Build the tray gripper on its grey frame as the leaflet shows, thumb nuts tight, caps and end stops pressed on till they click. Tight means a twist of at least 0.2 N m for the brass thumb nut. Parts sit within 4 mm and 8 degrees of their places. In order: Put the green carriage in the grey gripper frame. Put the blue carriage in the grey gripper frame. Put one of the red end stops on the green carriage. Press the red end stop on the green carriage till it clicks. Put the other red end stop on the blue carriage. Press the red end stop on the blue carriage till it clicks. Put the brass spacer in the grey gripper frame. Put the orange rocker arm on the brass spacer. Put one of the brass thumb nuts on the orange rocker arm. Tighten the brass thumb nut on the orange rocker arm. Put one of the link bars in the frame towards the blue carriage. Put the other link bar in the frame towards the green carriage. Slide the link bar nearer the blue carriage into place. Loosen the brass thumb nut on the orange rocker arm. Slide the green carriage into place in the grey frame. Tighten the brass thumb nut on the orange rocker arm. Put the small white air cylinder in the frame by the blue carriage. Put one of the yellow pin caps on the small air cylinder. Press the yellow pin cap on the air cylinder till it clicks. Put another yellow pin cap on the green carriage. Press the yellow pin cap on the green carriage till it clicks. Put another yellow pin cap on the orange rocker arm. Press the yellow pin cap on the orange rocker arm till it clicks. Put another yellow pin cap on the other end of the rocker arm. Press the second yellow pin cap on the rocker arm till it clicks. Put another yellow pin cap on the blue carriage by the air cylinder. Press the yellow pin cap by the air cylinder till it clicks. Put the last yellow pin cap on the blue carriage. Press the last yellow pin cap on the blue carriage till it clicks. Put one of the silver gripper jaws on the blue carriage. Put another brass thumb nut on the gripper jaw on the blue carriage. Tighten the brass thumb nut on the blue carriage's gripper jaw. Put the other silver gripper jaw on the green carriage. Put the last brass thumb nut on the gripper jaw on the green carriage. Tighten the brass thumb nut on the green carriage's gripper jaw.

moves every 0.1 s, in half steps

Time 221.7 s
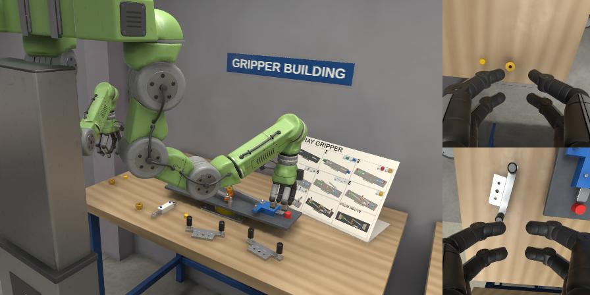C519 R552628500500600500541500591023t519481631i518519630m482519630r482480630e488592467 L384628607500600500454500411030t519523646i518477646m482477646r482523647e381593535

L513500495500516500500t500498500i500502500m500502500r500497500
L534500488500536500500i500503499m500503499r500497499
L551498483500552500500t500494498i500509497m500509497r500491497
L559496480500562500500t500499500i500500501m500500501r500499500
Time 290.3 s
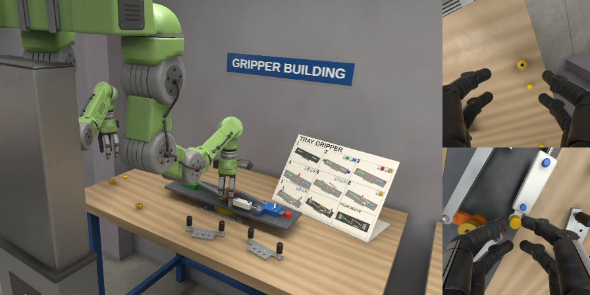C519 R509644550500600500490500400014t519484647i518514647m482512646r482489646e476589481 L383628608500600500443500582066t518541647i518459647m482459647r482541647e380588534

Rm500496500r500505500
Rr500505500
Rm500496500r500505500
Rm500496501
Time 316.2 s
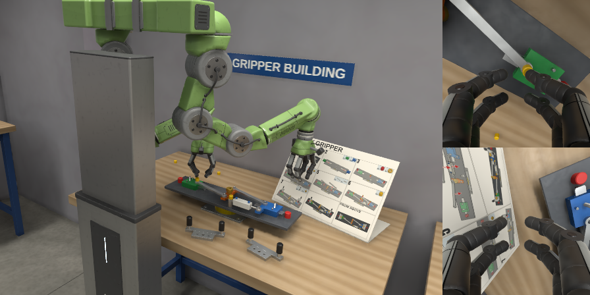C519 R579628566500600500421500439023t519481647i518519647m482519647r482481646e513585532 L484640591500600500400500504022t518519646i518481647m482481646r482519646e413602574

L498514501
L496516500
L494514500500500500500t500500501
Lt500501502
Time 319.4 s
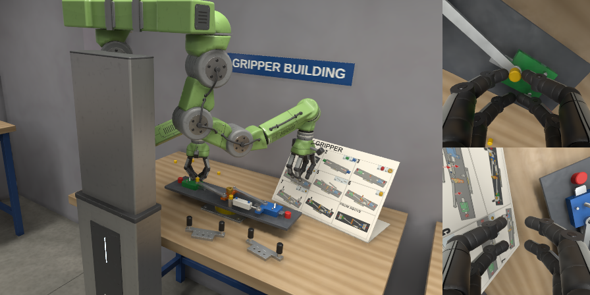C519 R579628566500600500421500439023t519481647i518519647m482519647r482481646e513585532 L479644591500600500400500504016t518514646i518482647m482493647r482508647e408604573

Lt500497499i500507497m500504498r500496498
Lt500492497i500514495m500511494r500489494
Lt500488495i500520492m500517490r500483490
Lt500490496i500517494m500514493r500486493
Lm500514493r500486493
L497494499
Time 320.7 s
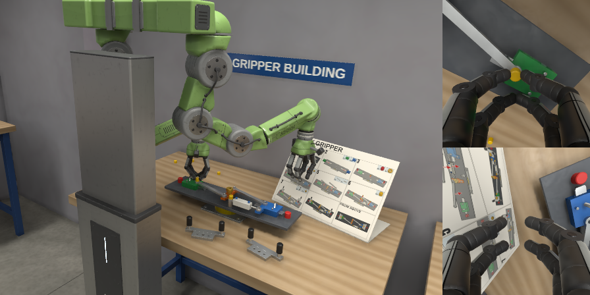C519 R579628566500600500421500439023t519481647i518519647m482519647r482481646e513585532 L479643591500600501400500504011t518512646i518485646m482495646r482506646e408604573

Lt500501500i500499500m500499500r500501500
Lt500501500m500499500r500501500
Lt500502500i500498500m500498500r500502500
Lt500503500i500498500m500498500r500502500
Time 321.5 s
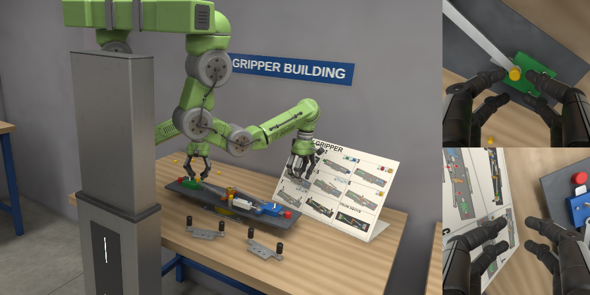C519 R579628566500600500421500439023t519481647i518519647m482519647r482481646e513585532 L479643591500600500400500504024t518519646i518478647m482483646r482517646e408604573

hold
Li500502500m500499501
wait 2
L497478512500504500500t500504500i500497500m500497500r500503500
L495460528500512500500
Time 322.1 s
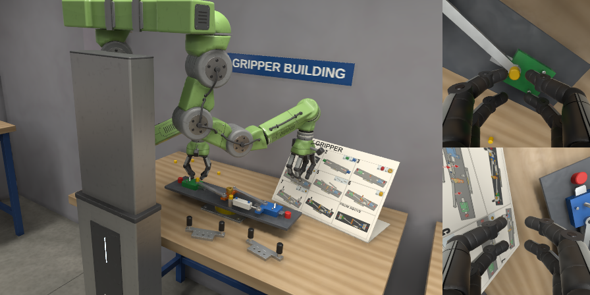C519 R579628566500600500421500439023t519481647i518519647m482519647r482481646e513585532 L479641592500600500400500505023t518519646i518480647m482481647r482519647e409603573

L491466560500530500500t500503500r500503500
L487486592500550500500i500499500
L485496608500562500500m500499500
L486498610502564499500
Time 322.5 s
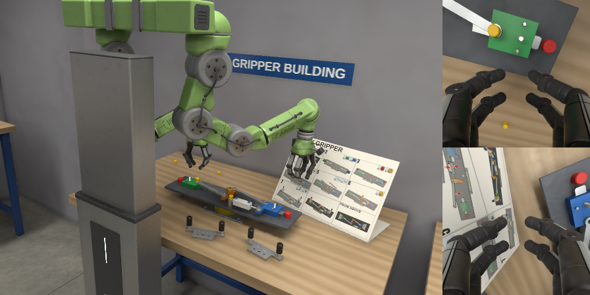C519 R579628566500600500421500439023t519481647i518519647m482519647r482481646e513585532 L477637609500600499407500537029t518522646i518478647m482478647r482522647e413599576

L487500612502564499500
L488500611502564499500
L486498610502566499500
L486496610504566500500
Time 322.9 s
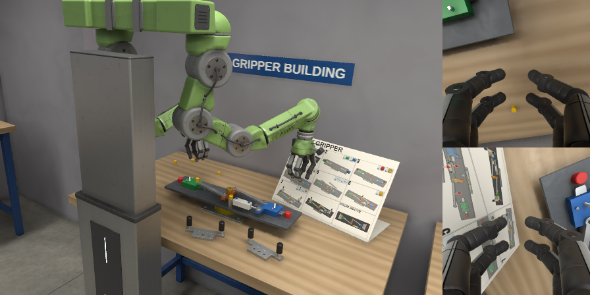C519 R579628566500600500421500439023t519481647i518519647m482519647r482481646e513585532 L475637633500600498435501576029t518522646i518478647m482478647r482522647e420595584

L486498610504564500500
L487498612502564499500
L487498612502564499500
L487498612504564498500
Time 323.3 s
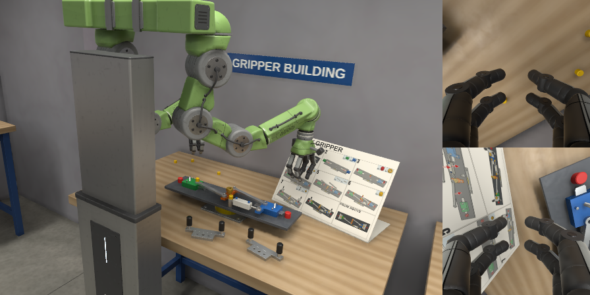C519 R579628566500600500421500439023t519481647i518519647m482519647r482481646e513585531 L472637657500600498477501597029t518522646i518478647m482478647r482522647e426590598

L486498610504564498500
L488500609504564498500
L489510607504564498500
L489526598502564499500
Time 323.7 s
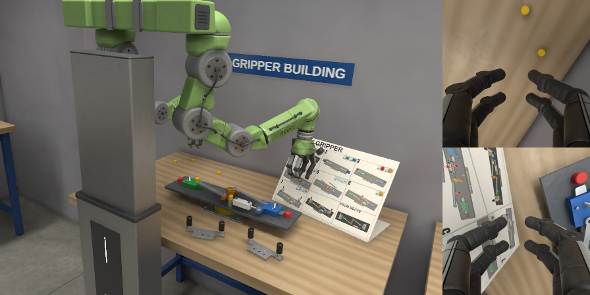C519 R579628566500600500421500439023t519481647i518519647m482519647r482481646e513585531 L470638681500600499524501597029t518522646i518478647m482478647r482522647e431582615

L492556569502554499500
L496578536504542498500
L498574512506524498500
L500552500506508498500
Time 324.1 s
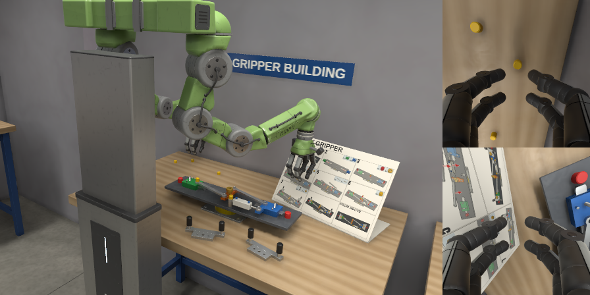C519 R579628566500600500421500439023t519481647i518519647m482519647r482481646e513585531 L469652691499600499553502585029t518522646i518478647m482478647r482522647e433580623

L500526496
L499508498502500499500
hold
L499500498
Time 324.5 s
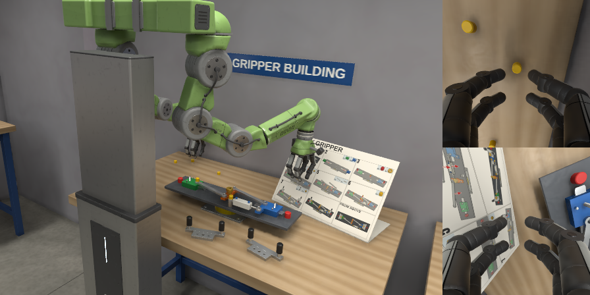C519 R579628566500600500421500439023t519481647i518519647m482519647r482481646e513585531 L469656691500600500554500584029t518522646i518478647m482478647r482522647e433582623

L499502498
L499520498
L501538497
L501536497
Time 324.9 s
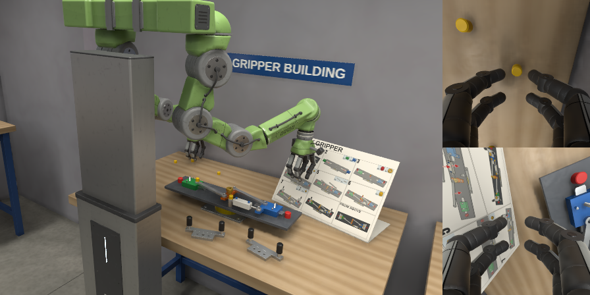C519 R579628566500600500421500439023t519481647i518519647m482519647r482481646e513585531 L469661691500600500554501584029t518522646i518478647m482478647r482522647e434582624

L499524498
L497512499
hold
hold
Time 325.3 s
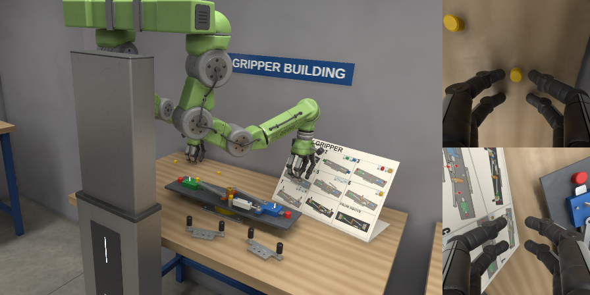C519 R579628566500600500421500439023t519481647i518519647m482519647r482481646e513585531 L469664691500600500554500584029t518522646i518478647m482478647r482522647e434582624

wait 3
L499498498
hold
hold
L499498498t500498500i500503500m500503500r500497500
Lt500496500i500505500m500506500r500494500
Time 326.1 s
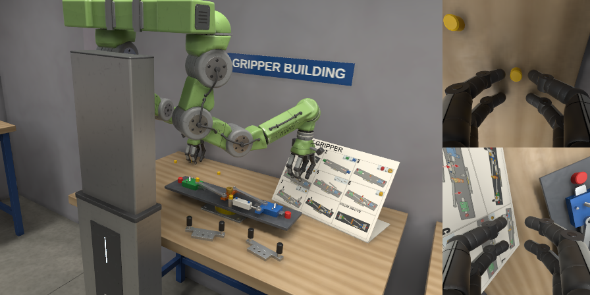C519 R579628566500600500421500439023t519481647i518519647m482519647r482481646e513585531 L469664691500600500554500584028t518522646i518478647m482478647r482522647e434582624

Lt500496500i500505500
Lt500496500i500505500m500506500r500494500
Lt500496501i500505500m500506500r500494500
Lt500496501i500505500m500506500r500494500
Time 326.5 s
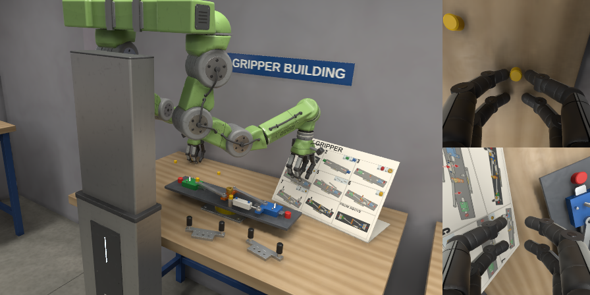C519 R579628566500600500421500439023t519481647i518519647m482519647r482481646e513585531 L469664691500600500554500584017t518517647i518484647m482485647r482515647e434582624

Lt500495500i500506500m500506500r500494500
Lt500499500i500501500m500506500r500494500
Lt500499499m500506499r500494499
Lt500498499i500503499m500504499r500496499
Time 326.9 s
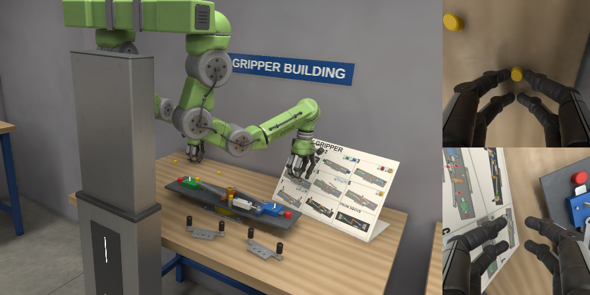C519 R579628566500600500421500439023t519481647i518519647m482519647r482481646e513585531 L469664691500600500554500584014t518515647i518485647m482492647r482508647e434582624

Lt500494498i500509497m500505498r500495498
Lt500491497i500514495m500509496r500491496
L499496498t500491497
L498482496m500508496r500492496
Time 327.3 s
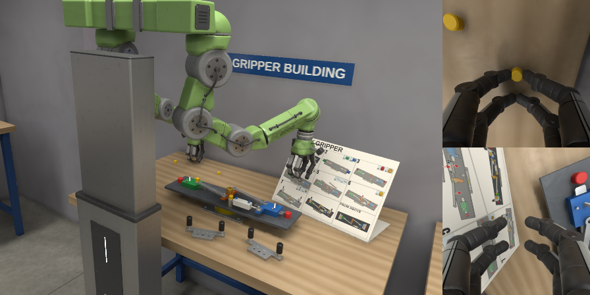C519 R579628566500600500421500439023t519481647i518519647m482519647r482481646e513585531 L469664691500600500554500584011t518514647i518487647m482494646r482506646e434582624

L498464496
L498438496500496500500
L502416490500490500500
L512406473500486500500
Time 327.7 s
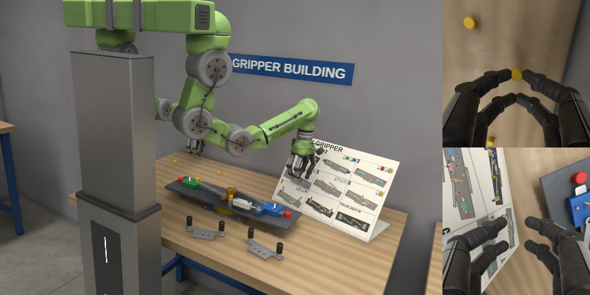C519 R579628566500600500421500439023t519481647i518519647m482519647r482481646e513585531 L470652690500600501551499586011t518514647i518487647m482494646r482506646e433582622

L524408453498482501500
L537426432498478501500
L545450416498478501500
L551472405498478501500
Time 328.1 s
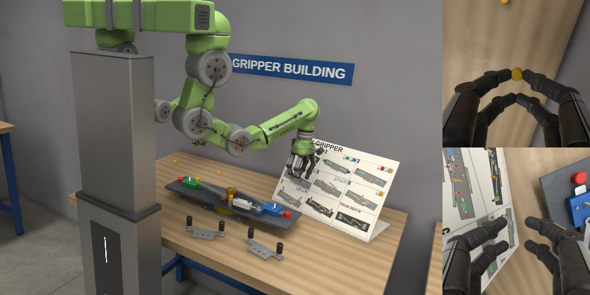C519 R579628566500600500421500439023t519481647i518519647m482519647r482481646e513585531 L477636677500600501537499593011t518514647i518487647m482494646r482506646e434582612

L555486403498478501500
L554496401496478502500
L554500401496478500500
L553500399497478499500
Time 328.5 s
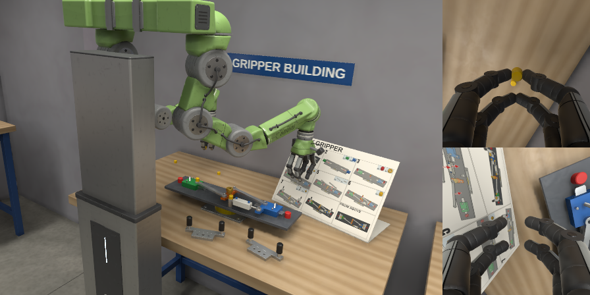C519 R579628566500600500421500439023t519481647i518519647m482519647r482481646e513585531 L489634656500600501522499598011t518514647i518487647m482494646r482506646e435586602

L553500399498478501500
L554500401498478501500
L554500401499478498500
L551500400499478498500
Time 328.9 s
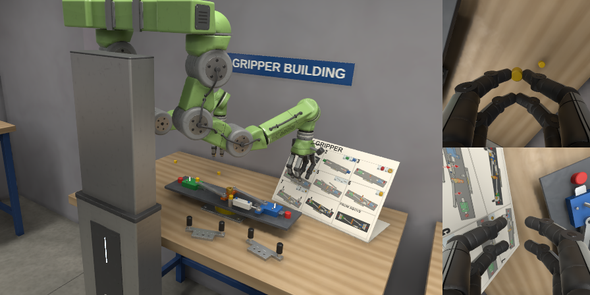C519 R579628566500600500421500439023t519481647i518519647m482519647r482481646e513585531 L501634635500600501505499600011t518514647i518487647m482494646r482506646e438588593

L552498402497478499500
L552498402497480499500
L552498402499480498500
L549500405500480500500
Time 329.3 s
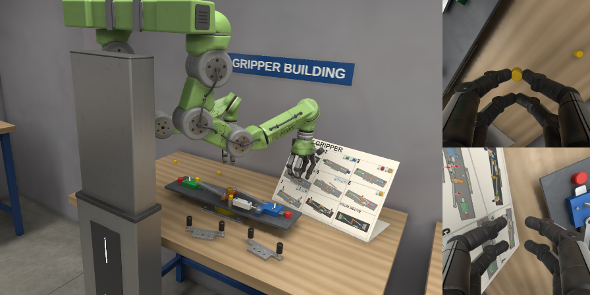C519 R579628566500600500421500439023t519481647i518519647m482519647r482481646e513585531 L513634613500600501489499599011t518514647i518487647m482494646r482506646e442590586

L548498413497480499500
L537498432497484499500
L522498454499490498500
L510498476
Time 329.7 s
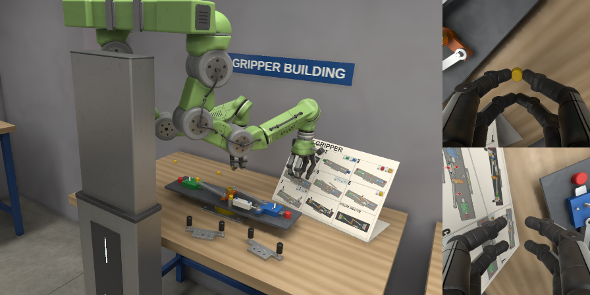C519 R580628566500600500421500439023t519481647i518519647m482519647r482481646e513585531 L521634598500600501478499597011t518514647i518487647m482494646r482506646e448589582

hold
hold
hold
hold
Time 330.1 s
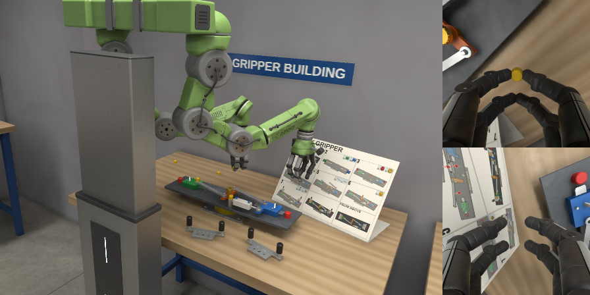C519 R579628566500600500421500439023t519481647i518519647m482519647r482481646e513585531 L522634597500600500477500597011t518514647i518487647m482494646r482506646e448589581

hold
B496498500
B486491500
B473482500
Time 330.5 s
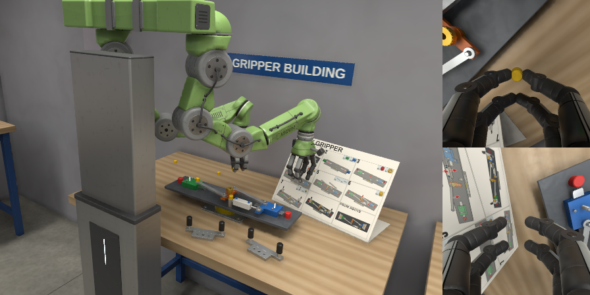C519 R579628563500600499421499439023t519481647i518519647m482519647r482481646e513585529 L522635595500600499477501597011t518514647i518487647m482494646r482506646e448589579

B465476501
B463475500
B469479500
B481488500
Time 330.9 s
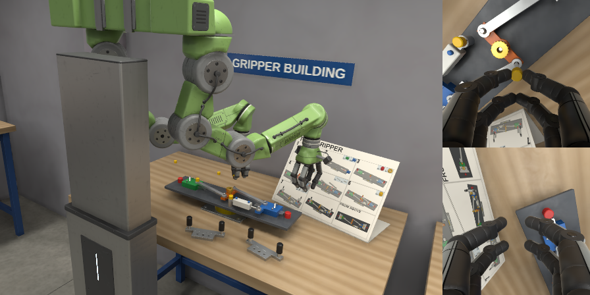C519 R580628542500600501421501439023t519481647i518519647m482519647r482481646e513585511 L522634573500600501477499597011t518514647i518487647m482494646r482506646e448589561

L499504518498498501500
hold
hold
hold
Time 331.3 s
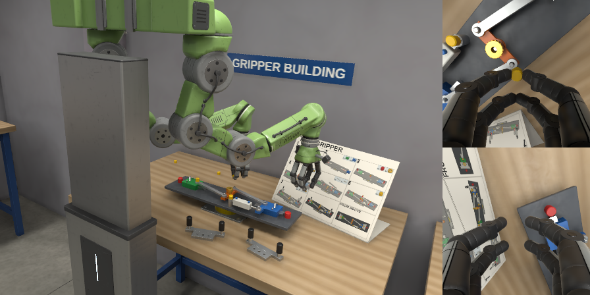C519 R579628546500600499421500439023t519481647i518519647m482519647r482481646e513585510 L522635578500600499476501597011t518514647i518487647m482494646r482506646e448589560

hold
hold
Le496488500
hold
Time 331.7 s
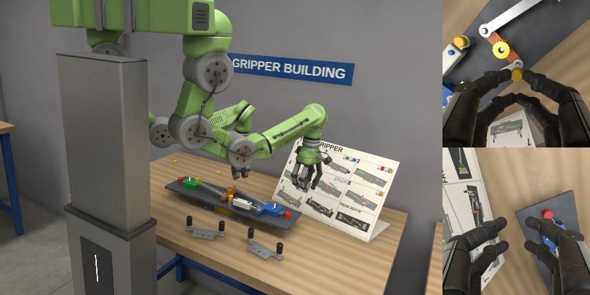C519 R580628543500600501421500439023t519481647i518519647m482519647r482481646e513585509 L522634574500600501477499597011t518514647i518487647m482494646r482506646e448589559

hold
hold
L498508505
R498498494 L498514501500502500500
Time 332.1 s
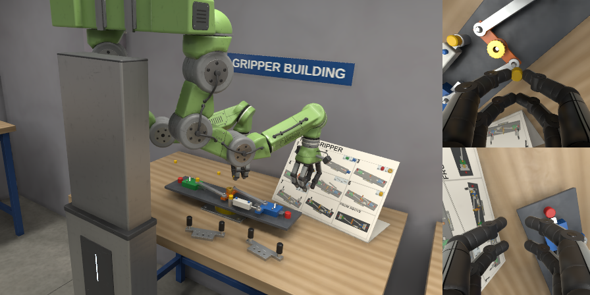C519 R580628545500600500421500439023t519481647i518519647m482519647r482481646e514585510 L522636576500600500477500597011t518514647i518487647m482494646r482506646e448589559

L497510499
hold
hold
hold
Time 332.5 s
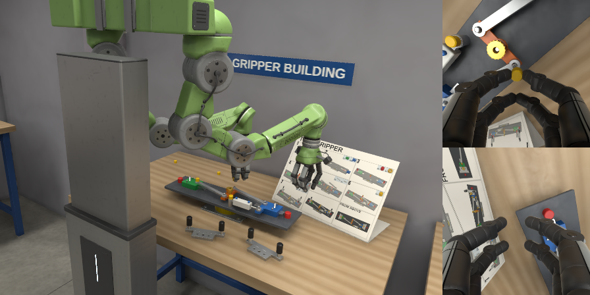C519 R580628544500600500421500439023t519481647i518519647m482519647r482481646e513585509 L522637576500600500477500597011t518514647i518487647m482494646r482506646e448589560

hold
hold
hold
hold
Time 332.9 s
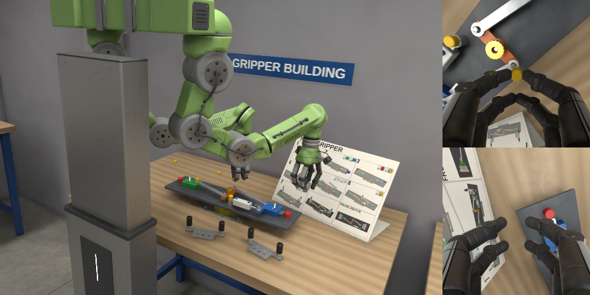C519 R580628544500600500421500439023t519481647i518519647m482519647r482481646e513585509 L522637576500600500477500597011t518514647i518487647m482494646r482506646e448589560

hold
L496512495
L496524491
L497526493
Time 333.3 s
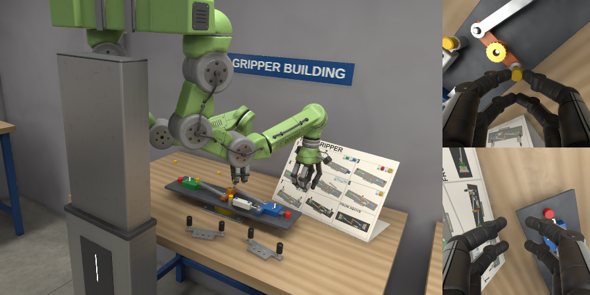C519 R580628544500600500421500439023t519481647i518519647m482519647r482481646e513585509 L522640575500600500477500597011t518514647i518487647m482494646r482506646e448590559

L498520496
L497516499
L497512499
L497506499
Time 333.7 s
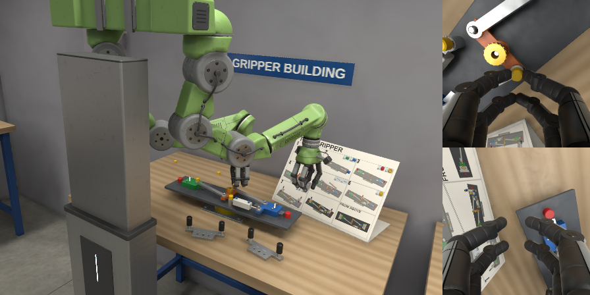C519 R580628544500600500421500439023t519481647i518519647m482519647r482481646e513585509 L522644575500600500477500597011t518514647i518487647m482494646r482506646e447592559

hold
hold
hold
Lt500496498i500506498m500504498r500496498
Lt501500500i500501500m500501500r500499500
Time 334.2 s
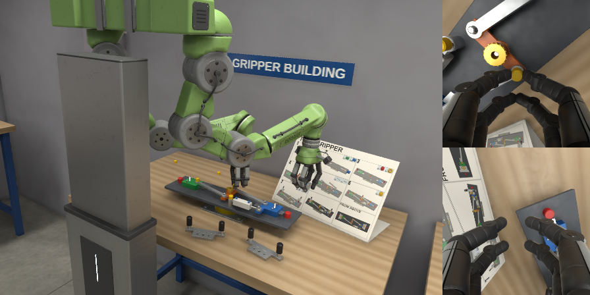C519 R580628544500600500421500439023t519481647i518519647m482519647r482481646e513585509 L522644575500600500477500597011t518514647i518487647m482494646r482506646e447592559

Lt500501500i500499500m500499500r500501500
Lt500501500i500498500m500498500r500502500
Lt500502500i500498500m500498500r500502500
Lt500503500i500497500m500497500r500503500
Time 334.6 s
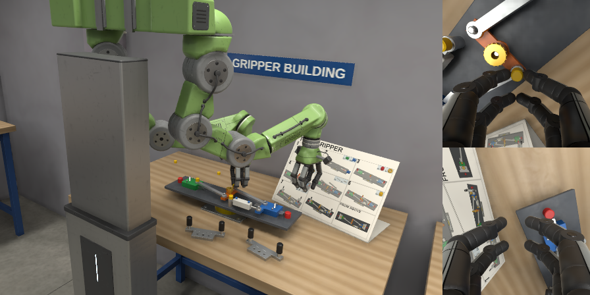C519 R580628544500600500421500439023t519481647i518519647m482519647r482481646e513585509 L522644575500600500477500597016t518516647i518485647m482492646r482508646e447592559

Lt500506499i500495499m500490500r500510500
Lt500503499i500496499m500490500r500510500
Lt500500499
Li500499500
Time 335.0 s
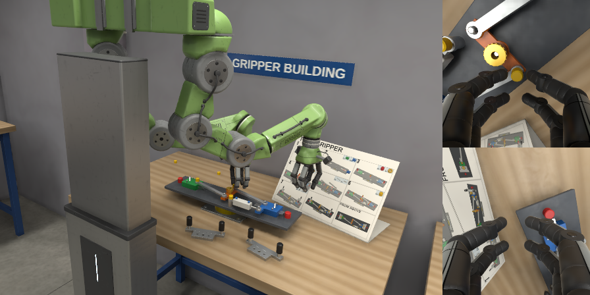C519 R580628544500600500421500439023t519481647i518519647m482519647r482481646e513585509 L522644575500600500477500597024t519520646i518481647m482483646r482517646e447592559

L497492499t500499500
L496482502
L498478496
L500480489
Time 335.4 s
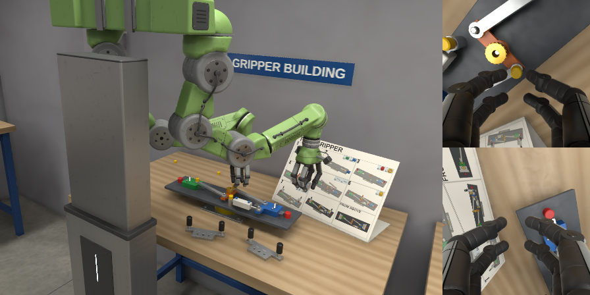C519 R580628544500600500421500439023t519481647i518519647m482519647r482481646e513585509 L522641575500600500477500597023t519519646i518480647m482481646r482519646e447591559

L500488480500498500500
L503496477
L502502480
L501510491
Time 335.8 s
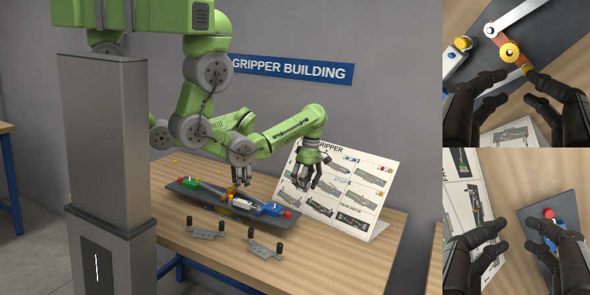C519 R580628544500600500421500439023t519481647i518519647m482519647r482481646e513585509 L523640570500600500476500597023t519519646i518480647m482481646r482519646e448591557

L499514498
L497514499
L496514500
L494514502t499501501
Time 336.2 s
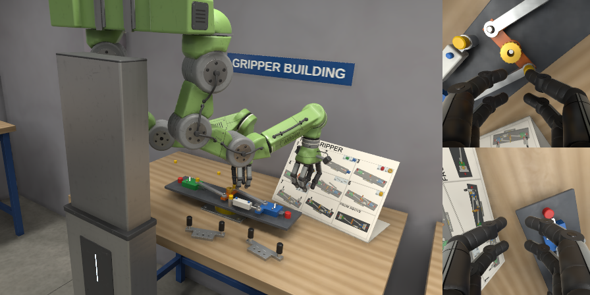C519 R579628544500600500421500439023t519481647i518519647m482519647r482481646e513585509 L523641571500600501476499597022t519518645i518480647m482481646r482519646e448591557

Lt499501502
L494512502
L495512504t499503503
L495512504t499505503
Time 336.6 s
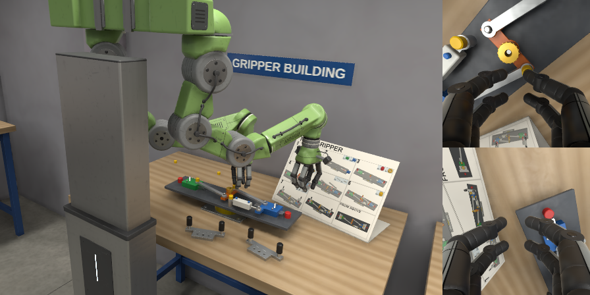C519 R580628544500600500421500439023t519481647i518519647m482519647r482481646e514585509 L523641571499600501476499597019t519515645i518480647m482481646r482519646e449591558

L494506502
L496492500t499507503
L495486504t500508503
L495488509
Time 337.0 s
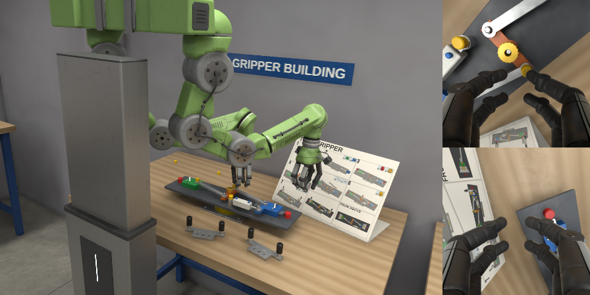C519 R580628544500600500421500439023t519481647i518519647m482519647r482481646e514585509 L523640572499600500476500597025t518521648i518480647m482481646r482519646e448591558

L492498512t501499499
L491506515t500497498
L492514512
L496522506
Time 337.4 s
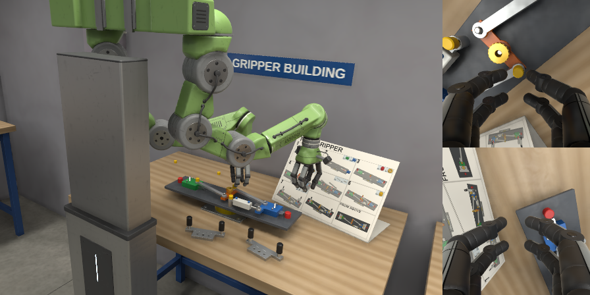C519 R580628544500600500421500439023t519481647i518519647m482519647r482481646e513585509 L522641575500600500477500597023t518520647i518480647m482481646r482519646e447591559

L499520503
L498508501
hold
hold
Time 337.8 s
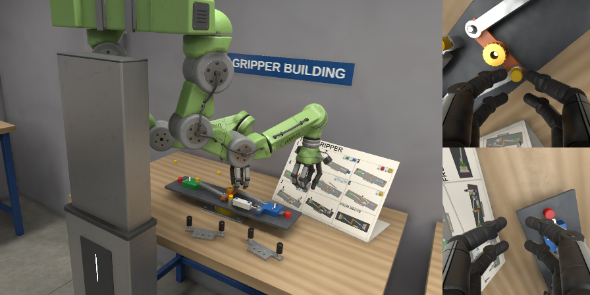C519 R580628544500600500421500439023t519481647i518519647m482519647r482481646e513585509 L522644575500600500476500597023t518519646i518480647m482481646r482519646e447592559

hold
L497500499
Lt500496500i500505500m500504500r500496500
hold
Lt500496500i500505500r500496500
